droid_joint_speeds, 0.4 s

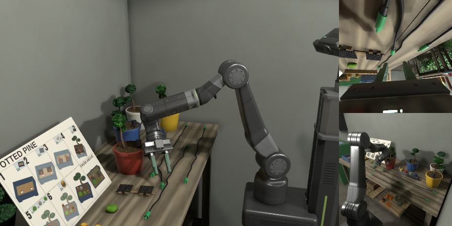R joints -22 33 72 44 87 72, 472 284 63, -38 59 -71, -84 -54 0, 40. Torso joints 258. Base. Camera 131 1424 692, 25 -92 -32, -97 -26 -1

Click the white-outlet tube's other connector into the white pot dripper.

[-0.03, 0.03, -0.02, 0.01, -0.02, 0.02, 0.63, 0.000, 0.000, 0.000, 0.000]
